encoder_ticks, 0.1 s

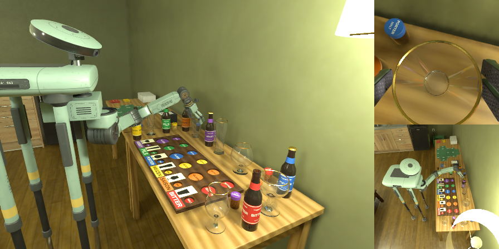R joints -71 81 63 80 119 86 -24, 825 394 131, 49 21 -85, 40 -92 0, 108. Torso joints 597. Base. Camera 310 -991 602, 29 90 -33, 95 -30 2
1242,2973,2761,2954,3397,3023,1770,108,597,0,0,2048

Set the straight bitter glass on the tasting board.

1242,2973,2761,2953,3397,3023,1770,108,597,0,0,2048
